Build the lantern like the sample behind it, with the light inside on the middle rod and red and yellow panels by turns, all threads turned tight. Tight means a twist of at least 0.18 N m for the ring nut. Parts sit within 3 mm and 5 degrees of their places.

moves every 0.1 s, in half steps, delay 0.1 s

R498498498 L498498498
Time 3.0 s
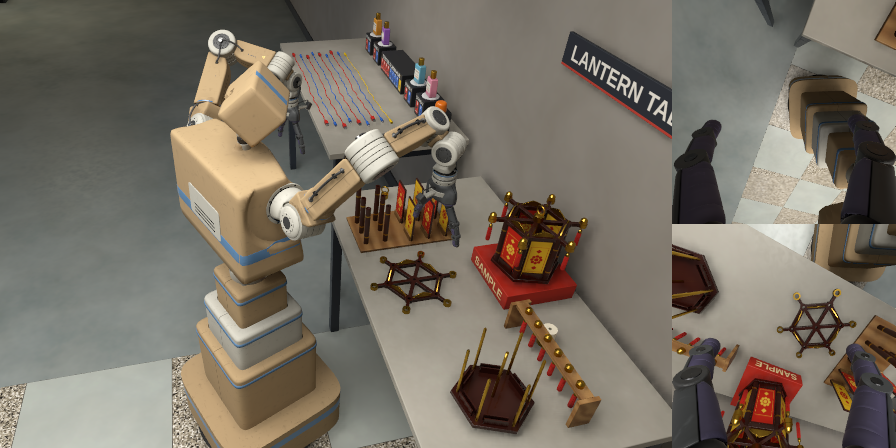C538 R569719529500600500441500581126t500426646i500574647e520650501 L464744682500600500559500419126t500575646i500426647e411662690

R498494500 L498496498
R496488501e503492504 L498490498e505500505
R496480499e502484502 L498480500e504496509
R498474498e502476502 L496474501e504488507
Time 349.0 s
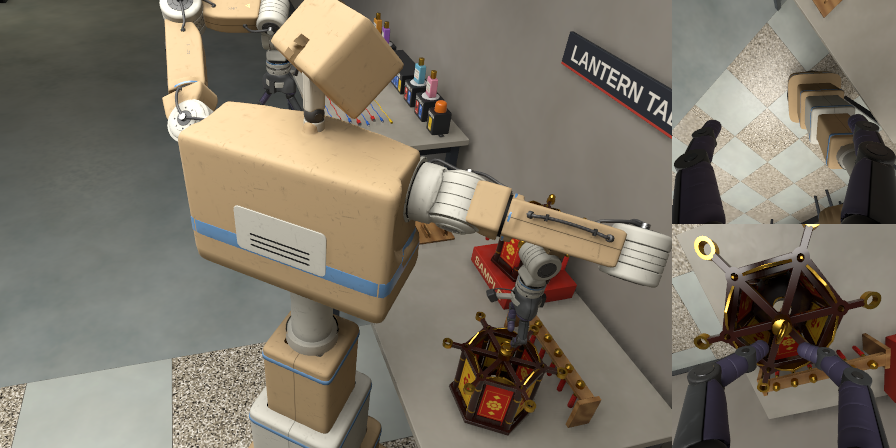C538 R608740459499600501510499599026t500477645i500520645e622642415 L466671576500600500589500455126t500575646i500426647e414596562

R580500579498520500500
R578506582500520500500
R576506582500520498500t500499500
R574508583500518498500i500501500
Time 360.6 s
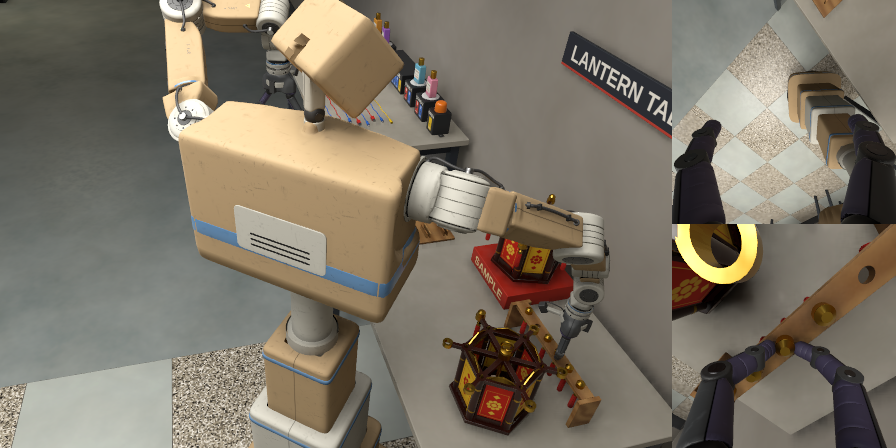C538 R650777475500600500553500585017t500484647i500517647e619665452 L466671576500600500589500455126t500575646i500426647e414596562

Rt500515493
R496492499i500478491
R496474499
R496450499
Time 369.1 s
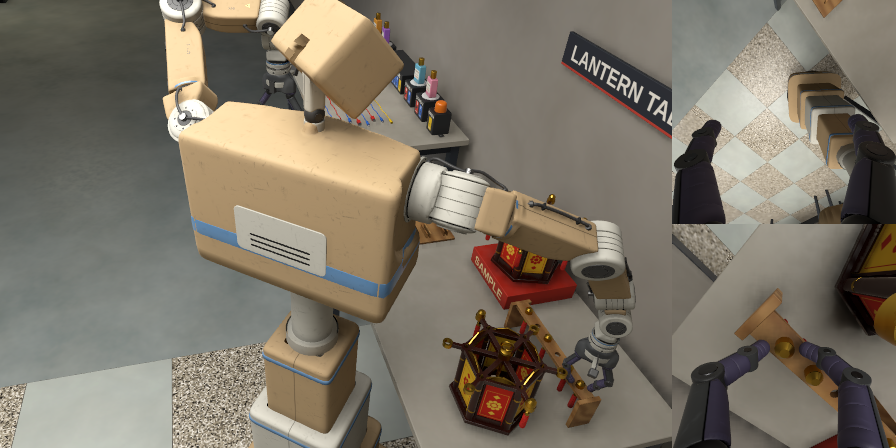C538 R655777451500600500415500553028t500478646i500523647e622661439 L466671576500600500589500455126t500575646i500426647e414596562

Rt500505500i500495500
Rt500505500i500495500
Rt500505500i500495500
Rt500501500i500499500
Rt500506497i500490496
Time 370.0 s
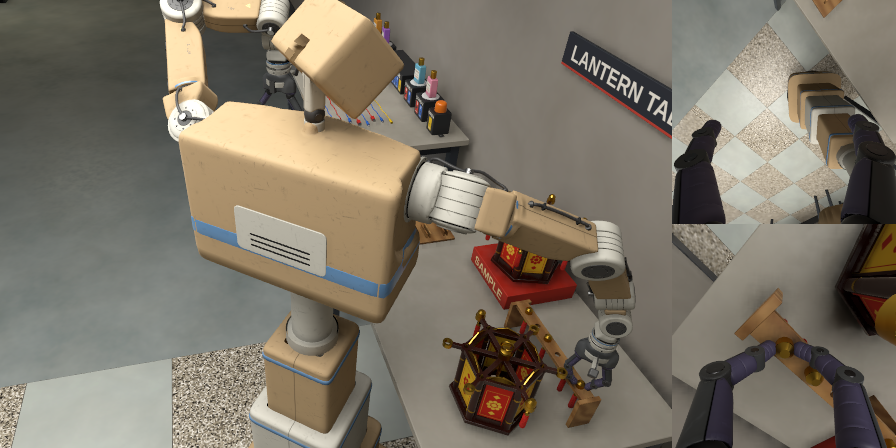C538 R655777451500600500415500553015t500485645i500516646e622662439 L466671576500600500589500455126t500575646i500426647e414596562

R498450498
R498422498
R496402499
R498392498
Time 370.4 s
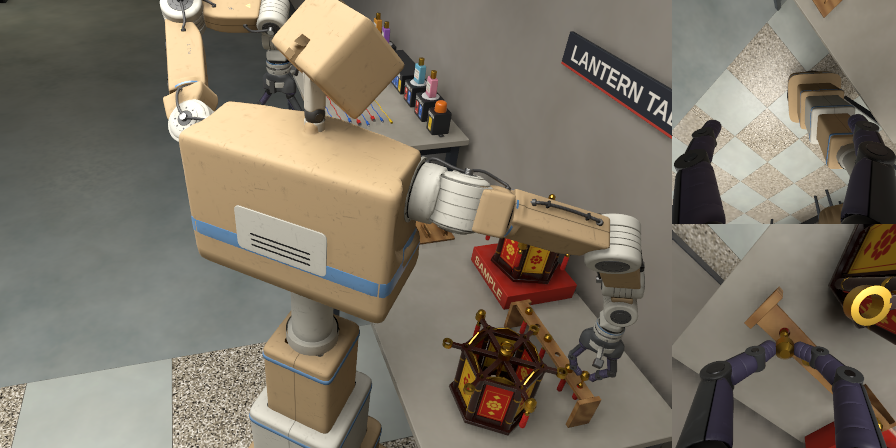C538 R656766451500600500415500553014t500485645i500516646e625653434 L466671576500600500589500455126t500575646i500426647e414596562

R494388499498498500500
R478394494498494502500
R459402490501490504500
R438420484501490504500
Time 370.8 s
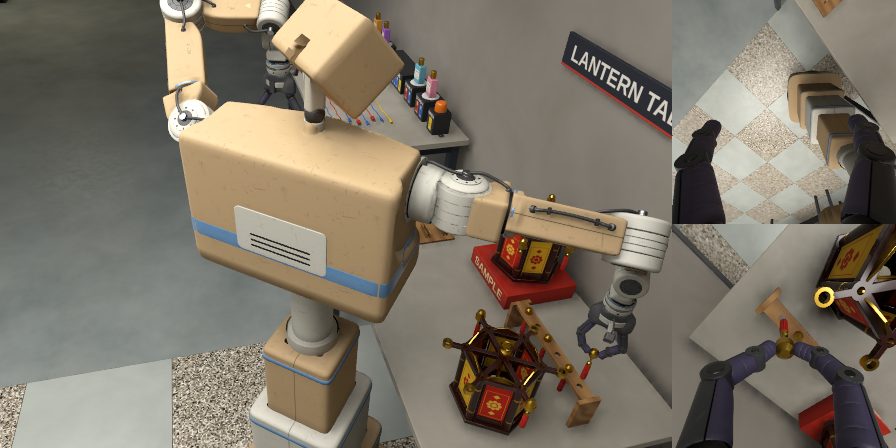C538 R653745450500600500414500551014t500485646i500516646e624641421 L466671576500600500589500455126t500575646i500426647e414596562

R426436481499490504500
R433450481499492504500
R448464486501494504500
R472482494
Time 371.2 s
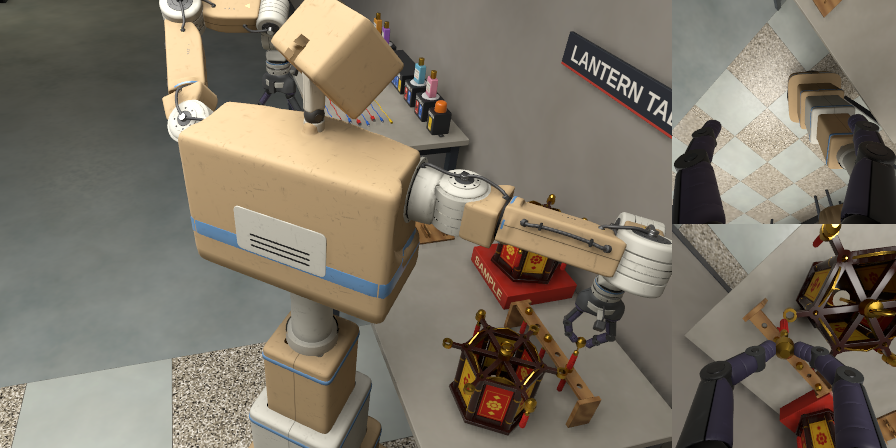C538 R640733447498600500411498545014t500485646i500516646e619638406 L466671576500600500589500455126t500575646i500426647e414596562

R489492498
hold
hold
hold
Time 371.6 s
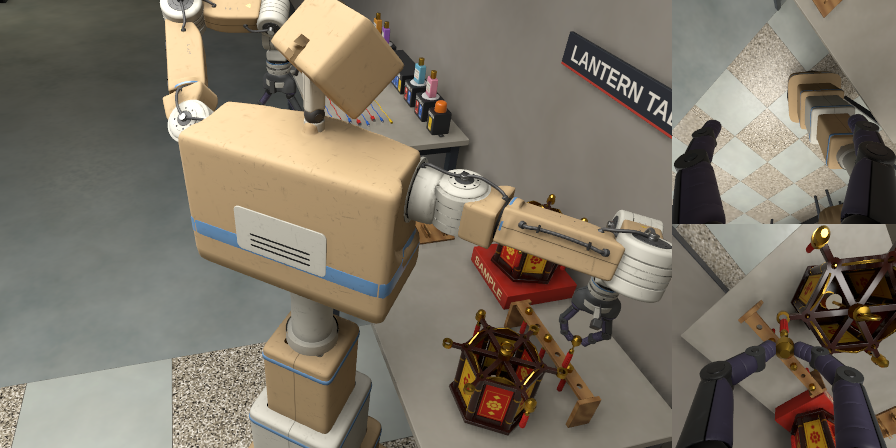C538 R638731447497600501410497544014t500485646i500516646e618638404 L466671576500600500589500455126t500575646i500426647e414596562

hold
hold
R496498499
R496498499
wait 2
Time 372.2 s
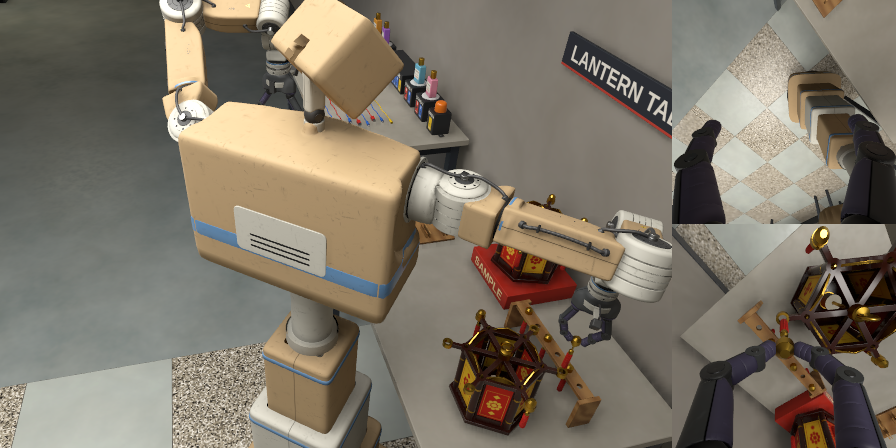C538 R638732446497600501410497544014t500485646i500516646e618638404 L466671576500600500589500455126t500575646i500426647e414596562

R496508499498500498500
R495520497
R496524499498498498500
R498520498500498498500
R498512498
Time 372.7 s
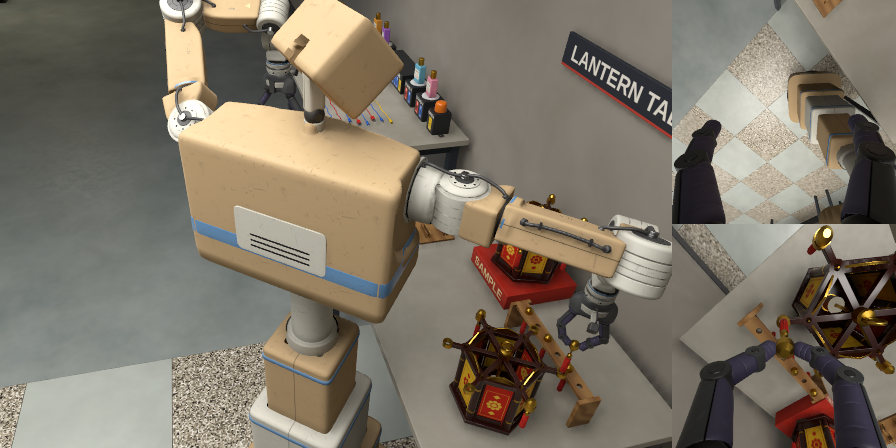C538 R637735446498600499410498544014t500485646i500516646e619638406 L466671576500600500589500455126t500575646i500426647e414596562

hold
hold
hold
hold
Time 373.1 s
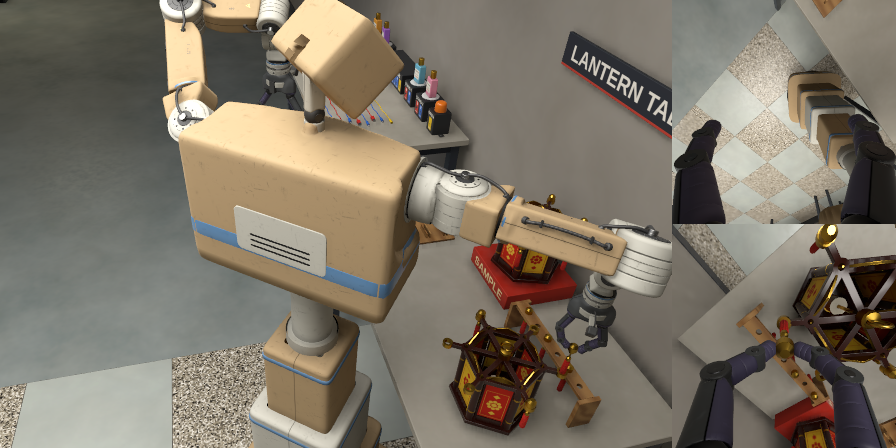C538 R638737446498600499410499544014t500485646i500516646e619638406 L466671576500600500589500455126t500575646i500426647e414596562

hold
R498496500
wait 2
R496496501
hold
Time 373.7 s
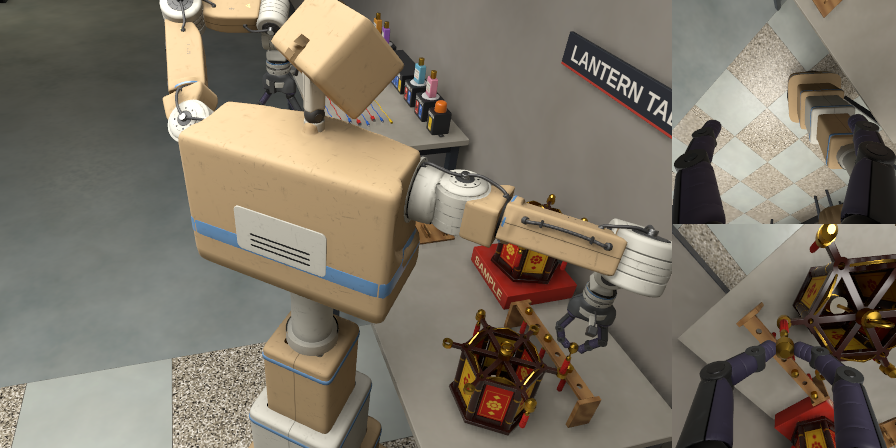C538 R638737446498600499410499544014t500485646i500516646e619638406 L466671576500600500589500455126t500575646i500426647e414596562

hold
R498514498
R498534498
R498552498
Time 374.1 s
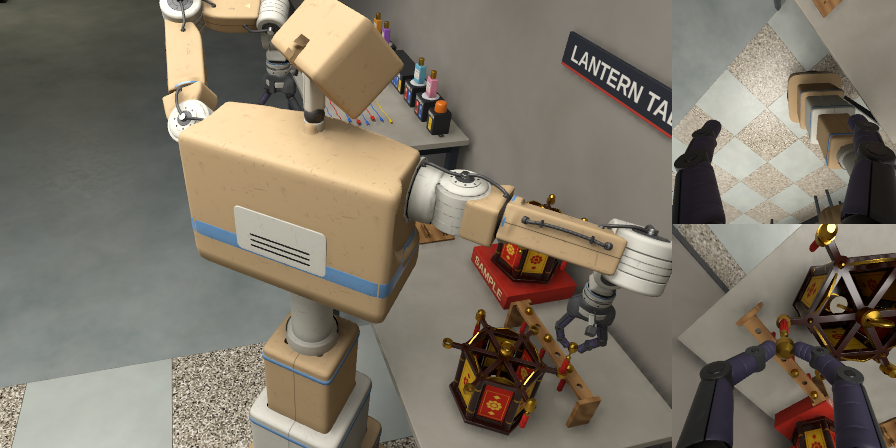C538 R638738447498600499410499544014t500485646i500516646e619638407 L466671576500600500589500455126t500575646i500426647e414596562

R498560498
R496560499
R496552499
R495538497
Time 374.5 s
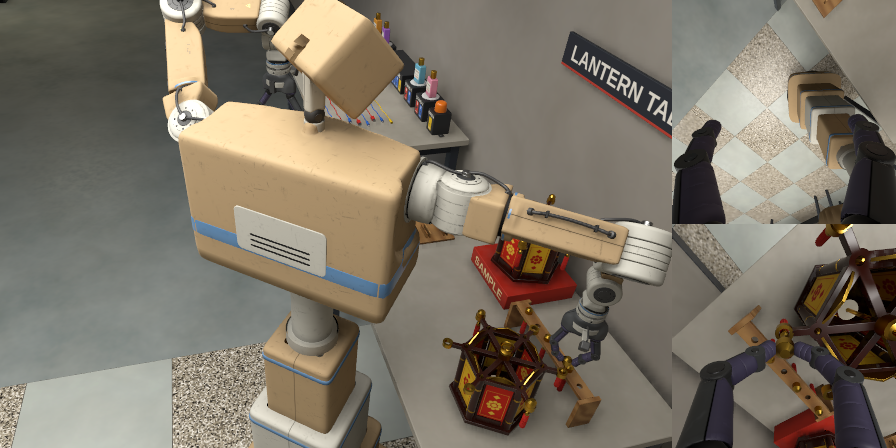C538 R638751447498600499410499544014t500485646i500516646e622640414 L466671576500600500589500455126t500575646i500426647e414596562

R497526496
R498512498
hold
hold
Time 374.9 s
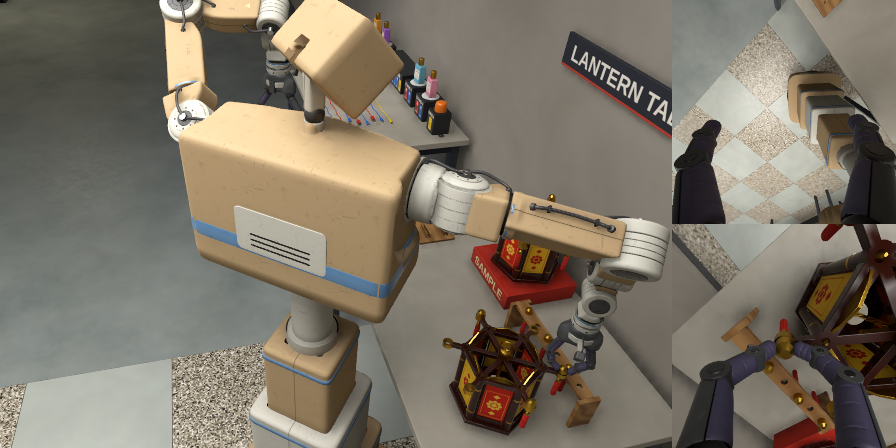C538 R638757446498600499410499544014t500485646i500516646e623642418 L466671576500600500589500455126t500575646i500426647e414596562

hold
Rt500507497i500488496
Rt500500499i500499500
Rt500498500i500502500
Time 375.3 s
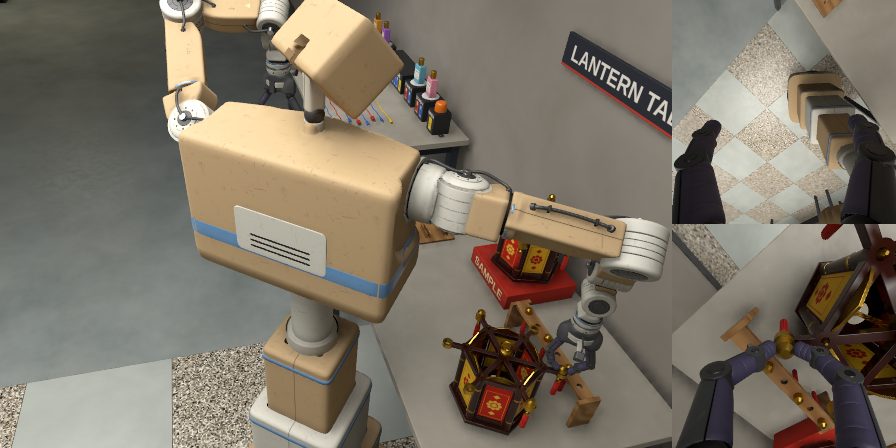C538 R638758447498600499410499544015t500485646i500516646e623642418 L466671576500600500589500455126t500575646i500426647e414596562

Rt500496500i500504500
Rt500492500i500508500
Rt500492500
Rt500495500
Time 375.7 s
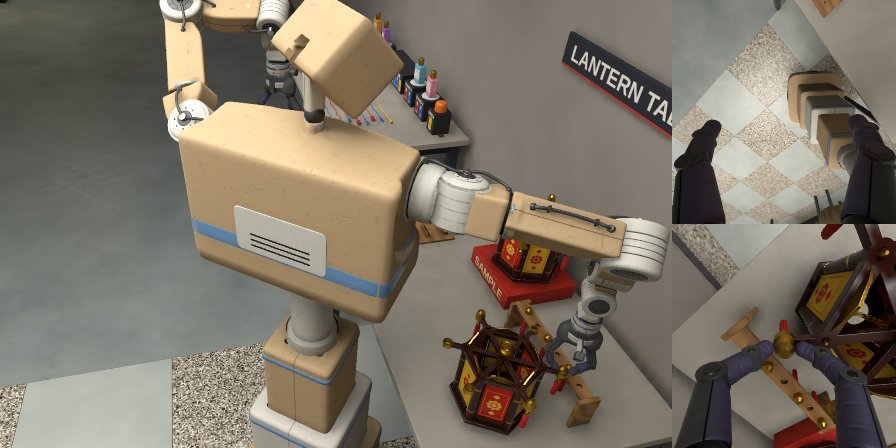C538 R638757447498600499410499544024t500480646i500520647e623642418 L466671576500600500589500455126t500575646i500426647e414596562

Ri500501500
R496484499t500498500i500502500
R496462499500498500500
R503454504500488500500
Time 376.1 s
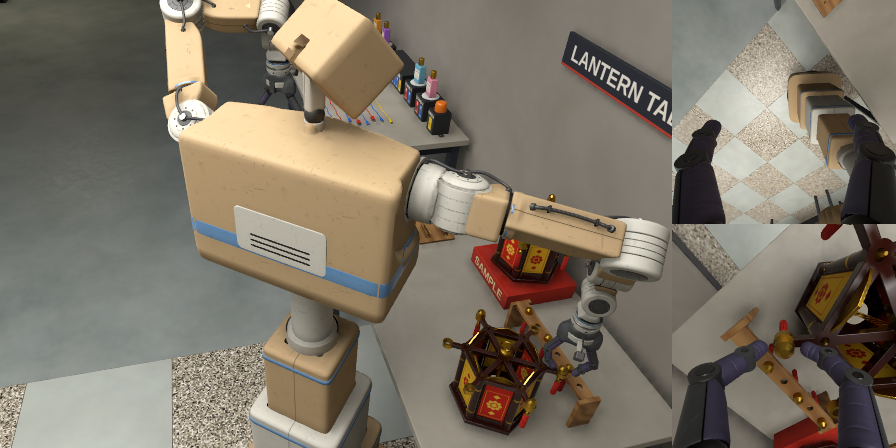C538 R637757447498600499410499544034t500475646i500525647e623642417 L466671576500600500589500455126t500575646i500426647e414596562

R511462514500476500500
R524486528500466500500
R538516543502462498500
R541538549502462498500
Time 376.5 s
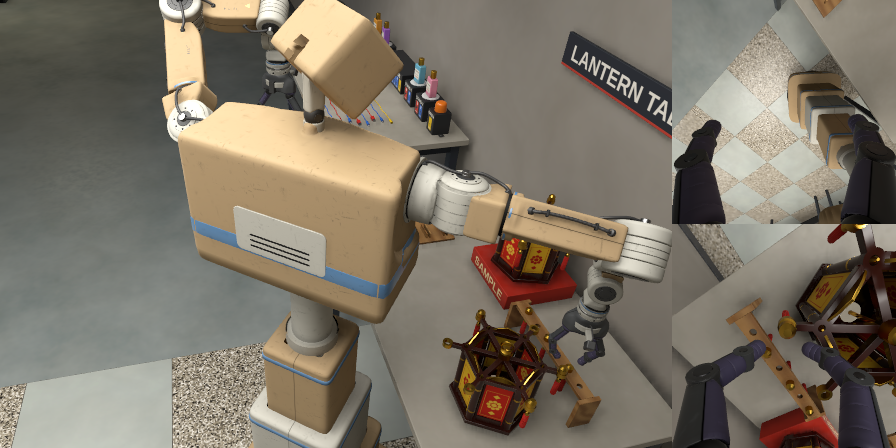C538 R640750449498600499405499530036t500473646i500526647e623641417 L466671576500600500589500455126t500575646i500426647e414596562

R541546549500460498500
R536548544500460498500
R528556535502460498500
R519558523502464498500
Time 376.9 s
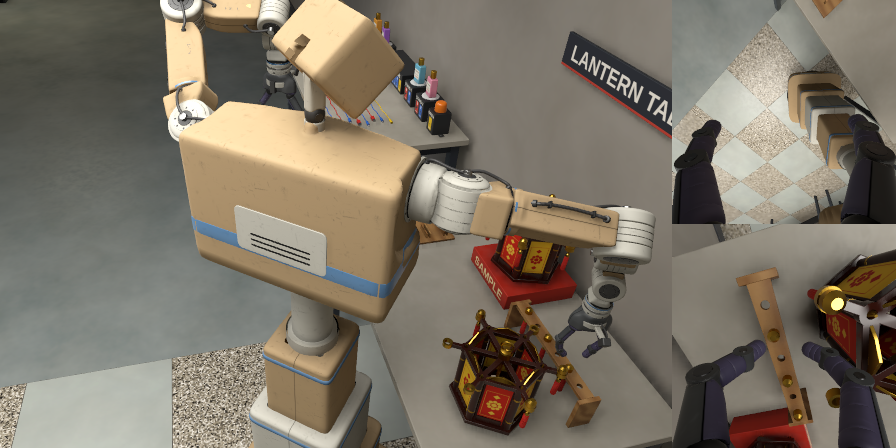C538 R649760459499600499400499502037t500473646i500526647e626647433 L466671576500600500589500455126t500575646i500426647e414596562

R511558512502468498500
R503552505502476498500
R498542500
R498528498
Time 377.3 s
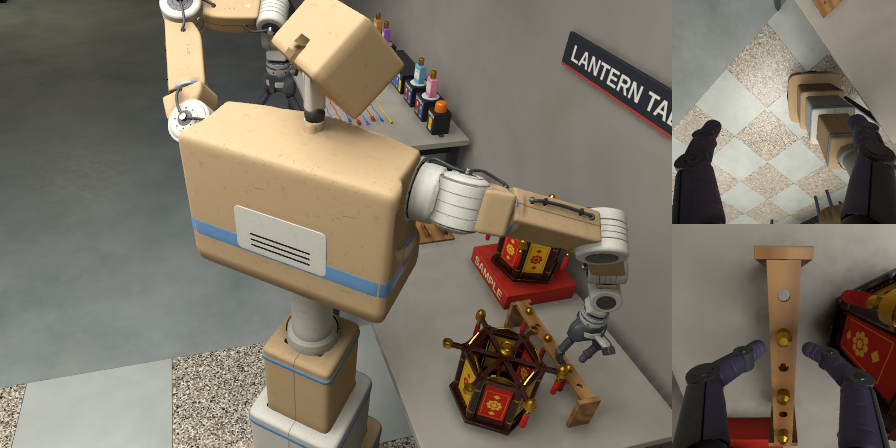C538 R653772463499600499402499479037t500473646i500526647e623657444 L466671576500600500589500455126t500575646i500426647e414596562

hold
R498500500
hold
R496496499
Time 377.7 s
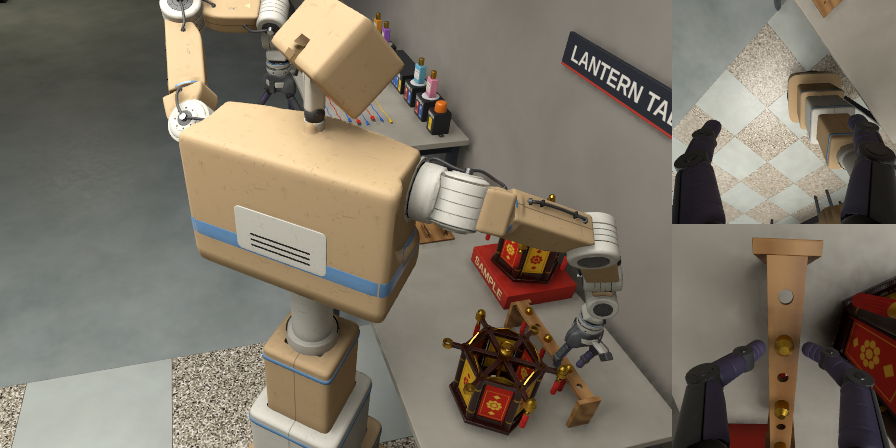C538 R653776463500600500402500478037t500473646i500526647e622661446 L466671576500600500589500455126t500575646i500426647e414596562

hold
hold
R497498496500498500500
R497500496t500504500i500495500
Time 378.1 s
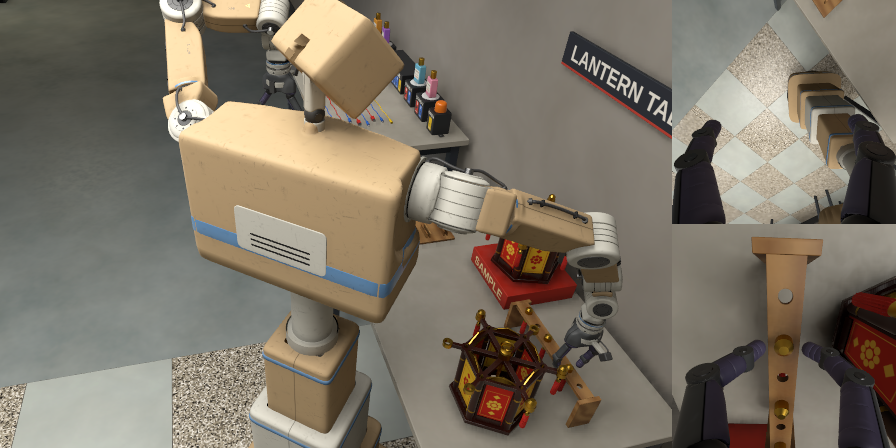C538 R653777463500600500402500478037t500473646i500526647e622661446 L466671576500600500589500455126t500575646i500426647e414596562

hold
Rt500504500i500495500
Rt500504501i500495500
Rt500504501i500495500
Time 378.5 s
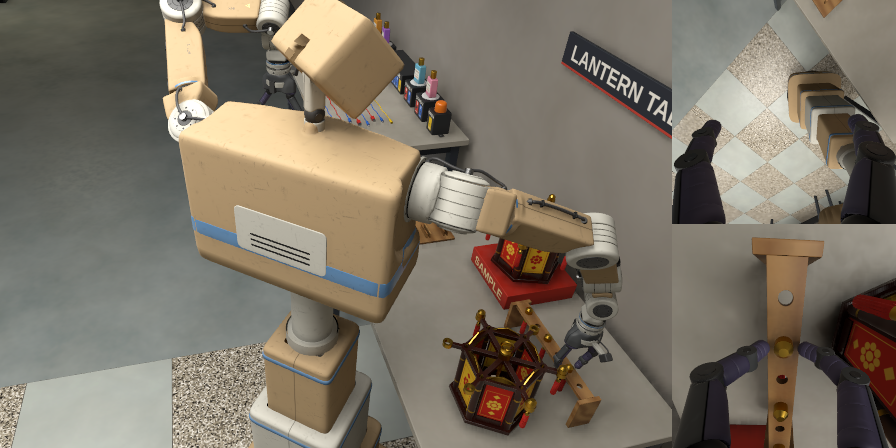C538 R653777463500600500403500477028t500477646i500521647e622661446 L466671576500600500589500455126t500575646i500426647e414596562

Rt500505500i500495500
Rt500506500i500495500
Rt500506500i500495500
Rt500501499i500498499
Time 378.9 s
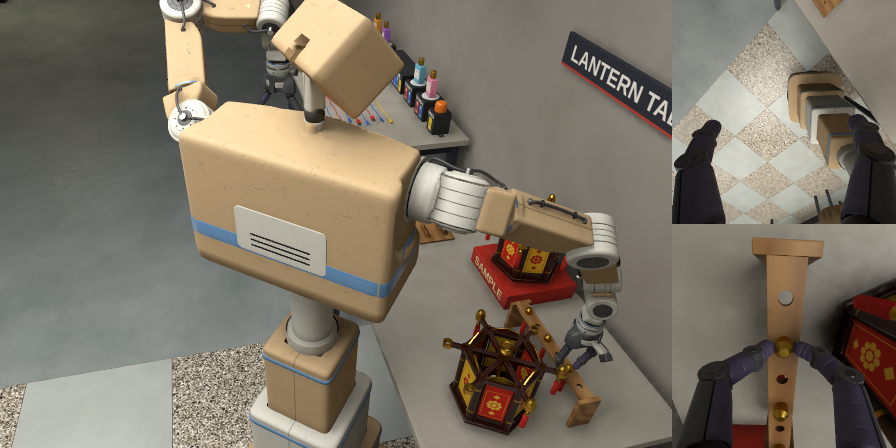C538 R653777463500600500403500477018t500483647i500517647e622661446 L466671576500600500589500455126t500575646i500426647e414596562

Rt500506497i500489496
Rt500511494i500481491
Rt500515493i500477489
R496492499i500478490
R496476499
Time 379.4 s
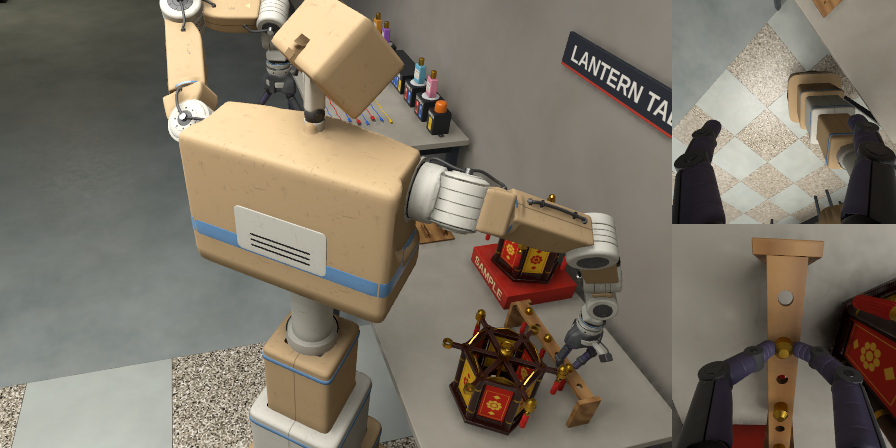C538 R653777463500600500403500477015t500484645i500515646e622661446 L466671576500600500589500455126t500575646i500426647e414596562

R498454498
R498426498
R498408498
R498396498
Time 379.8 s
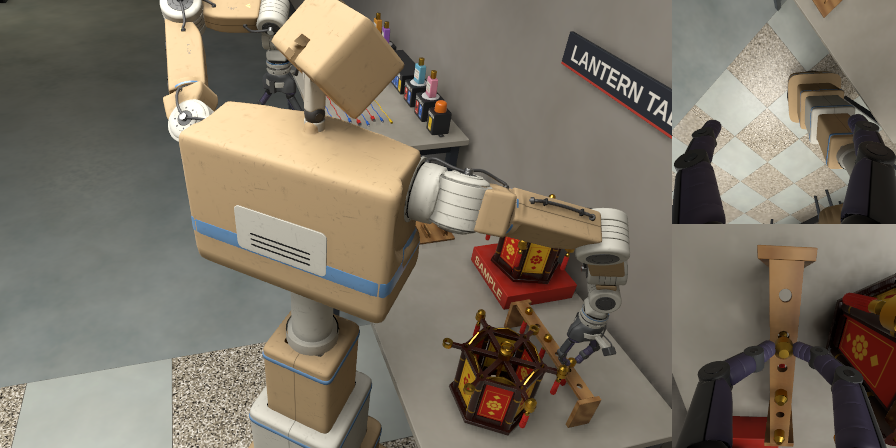C538 R653769463500600500403500477014t500484645i500515646e624654441 L466671576500600500589500455126t500575646i500426647e414596562

R496394501498498502500
R484400510498488502500
R470408521498478502500
R449426537498472502500
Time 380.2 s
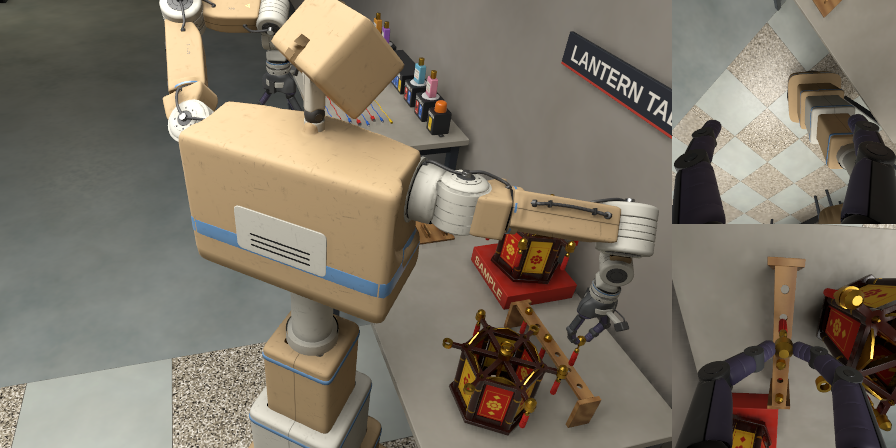C538 R652748464500600500403500474014t500484645i500515646e626642431 L466671576500600500589500455126t500575646i500426647e414596562

R433442551499470504500
R427454554499470504500
R429460552499472504500
R443468540500478502500
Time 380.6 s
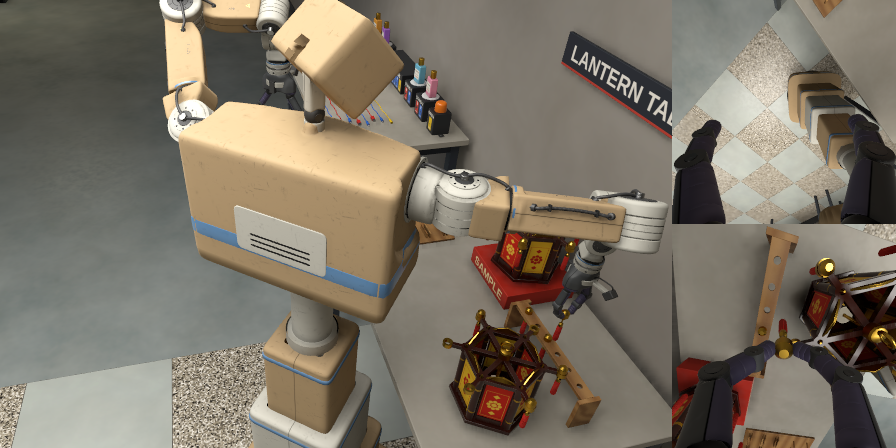C538 R640736473498600500411498455014t500484645i500515646e626637430 L466671576500600500589500455126t500575646i500426647e414596562

R457476529500484502500
R476486513
R489492504
hold
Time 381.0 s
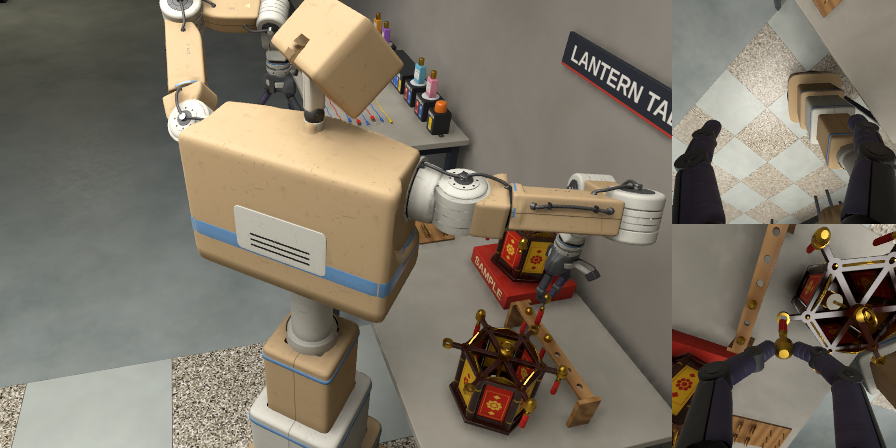C538 R631731480497600499417497444014t500484645i500515646e627636433 L466671576500600500589500455126t500575646i500426647e414596562

hold
R498508498498500498500
R495520497
R495524497
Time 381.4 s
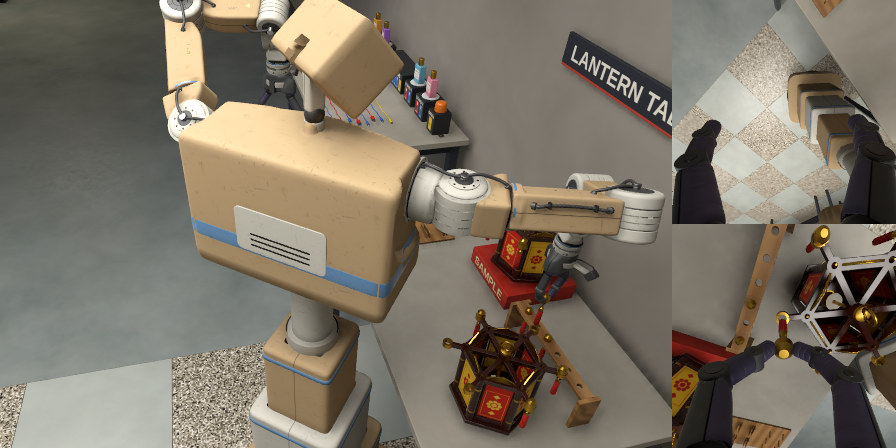C538 R631733480498600498417497444014t500484645i500515646e627636434 L466671576500600500589500455126t500575646i500426647e414596562

R498520498500500498500
R498510498
hold
hold
